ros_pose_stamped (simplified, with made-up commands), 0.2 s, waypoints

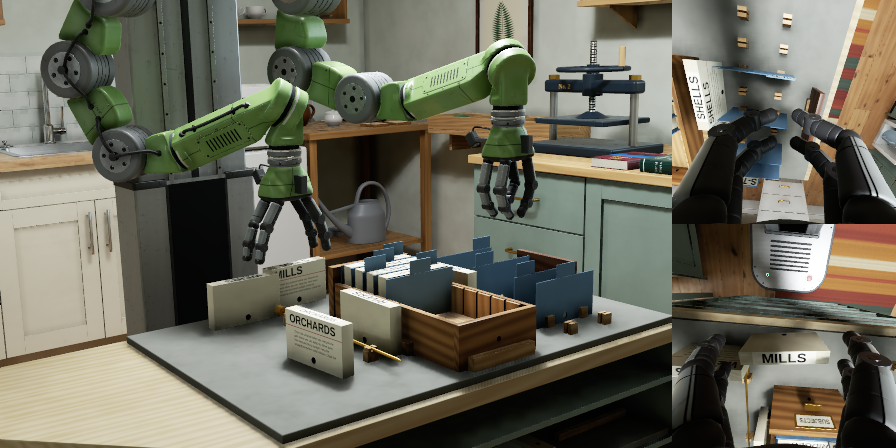R 294 -14 111, 0 0 -100, -11 99 0, 126, tips 18 -74 147, 18 74 147, -18 74 147, -18 -74 147. L 501 321 166, 0 0 -100, -11 99 0, 15, tips 18 16 147, 18 -15 146, -18 -16 147, -18 15 147. Base. Camera 1606 -820 446, -81 56 -19, 57 82 -3
right_pose: {position: {x: 0.2943, y: -0.0139, z: 0.1106}, orientation: {x: -0.054, y: 0.999, z: -0.002, w: 0.000}}
right_gripper: {position: 0.1261}
right_thumb: {thumb_x: 0.0184, thumb_y: -0.0740, thumb_z: 0.1467}
right_index: {index_x: 0.0184, index_y: 0.0741, index_z: 0.1467}
right_middle: {middle_x: -0.0184, middle_y: 0.0738, middle_z: 0.1469}
right_ring: {ring_x: -0.0184, ring_y: -0.0743, ring_z: 0.1467}
left_pose: {position: {x: 0.5009, y: 0.3211, z: 0.1664}, orientation: {x: -0.053, y: 0.999, z: 0.000, w: 0.002}}
left_gripper: {position: 0.0149}
left_thumb: {thumb_x: 0.0184, thumb_y: 0.0157, thumb_z: 0.1466}
left_index: {index_x: 0.0184, index_y: -0.0152, index_z: 0.1464}
left_middle: {middle_x: -0.0184, middle_y: -0.0156, middle_z: 0.1465}
left_ring: {ring_x: -0.0184, ring_y: 0.0153, ring_z: 0.1465}
base: {forward: 0.0000, left: 0.0000, turn_left: 0.000}

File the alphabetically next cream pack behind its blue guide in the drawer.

right_pose: {position: {x: 0.2946, y: -0.0141, z: 0.1053}, orientation: {x: -0.054, y: 0.999, z: 0.002, w: -0.002}}
right_gripper: {position: 0.1258}
right_thumb: {thumb_x: 0.0184, thumb_y: -0.0746, thumb_z: 0.1470}
right_index: {index_x: 0.0184, index_y: 0.0738, index_z: 0.1468}
right_middle: {middle_x: -0.0184, middle_y: 0.0731, middle_z: 0.1470}
right_ring: {ring_x: -0.0184, ring_y: -0.0739, ring_z: 0.1467}
left_pose: {position: {x: 0.5010, y: 0.3208, z: 0.1662}, orientation: {x: -0.053, y: 0.999, z: 0.000, w: 0.002}}
left_thumb: {thumb_x: 0.0184, thumb_y: 0.0163, thumb_z: 0.1468}
left_index: {index_x: 0.0184, index_y: -0.0147, index_z: 0.1467}
left_middle: {middle_x: -0.0184, middle_y: -0.0154, middle_z: 0.1465}
left_ring: {ring_x: -0.0184, ring_y: 0.0151, ring_z: 0.1461}
base: {forward: 0.0000, left: -0.0001, turn_left: 0.000}
